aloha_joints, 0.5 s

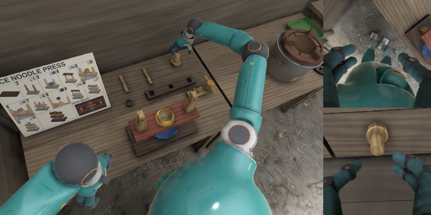R joints 106 93 -101 74 -78 54 114, 578 -578 130, 29 -11 -95, 37 93 0, 51, tips 0 -35 146, 12 33 146, -12 34 146. L joints 149 78 -72 128 -43 98 21, 291 149 402, 0 1 -100, 39 -92 -1, 71, tips 0 45 146, 12 -43 147, -12 -43 147. Torso joints 388. Base. Camera 156 127 1020, 25 -38 -89, -73 -68 9
[2.607, 1.354, -1.261, 2.232, -0.751, 1.714, 0.367, 0.56, 0.000, 0.045, 0.146, 0.012, -0.043, 0.147, -0.012, -0.043, 0.147, 1.848, 1.628, -1.755, 1.287, -1.356, 0.937, 1.997, 0.41, 0.000, -0.035, 0.146, 0.012, 0.033, 0.146, -0.012, 0.034, 0.146, 0.388, 0.000, 0.000, 0.000]

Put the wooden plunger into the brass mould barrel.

[2.607, 1.353, -1.261, 2.232, -0.751, 1.714, 0.367, 0.56, 0.000, 0.045, 0.146, 0.012, -0.043, 0.147, -0.012, -0.043, 0.147, 1.776, 1.590, -1.768, 1.279, -1.366, 0.853, 2.019, 0.27, 0.000, -0.025, 0.146, 0.012, 0.026, 0.146, -0.012, 0.024, 0.146, 0.388, 0.000, 0.000, 0.000]
